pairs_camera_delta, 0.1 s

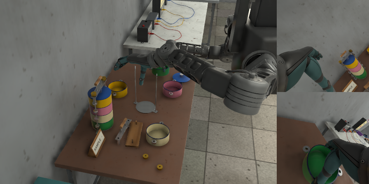R 152 -180 2040, 1 81 58, -39 -53 75, 96, tips 17 -19 119, 21 113 119, 4 113 122, -13 110 120. L -34 -73 1226, -40 68 62, 79 59 -14, 96, tips 15 12 123, 21 -106 124, 4 -106 125, -13 -107 122. Base. Camera 1125, -1 -81 -58

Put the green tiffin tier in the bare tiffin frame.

R: position x=-8 y=-17 z=-44 rotation rx=-0.5 ry=-7.0 rz=-5.7 thumb thumb_x=-3 thumb_y=+35 thumb_z=+5 index index_x=-1 index_y=-23 index_z=+6 middle middle_x=+1 middle_y=-16 middle_z=+3 ring ring_x=+1 ring_y=-9 ring_z=+2 | L: position x=+0 y=+0 z=+0 thumb thumb_x=+0 thumb_y=+0 thumb_z=+0 middle middle_x=+0 middle_y=+0 middle_z=+0 | base forward=+0 left=+0 turn_left=+0.0
